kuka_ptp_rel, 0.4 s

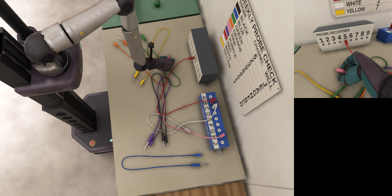R joints -25 89 -17 93 -5 -55 78, 578 139 15, 28 61 -74, 91 -42 0, 13, tips 15 28 124, 15 66 125, 6 44 74, -10 41 66, -22 39 59. Torso joints 930. Base. Camera 422 -490 1168, 0 33 -94, 99 -14 -5

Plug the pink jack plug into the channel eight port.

GRIP(5.8)
SET_thumb({thumb_x -0.2, thumb_y 5.0, thumb_z 0.0})
SET_index({index_x 0.1, index_y -4.3, index_z 0.0})
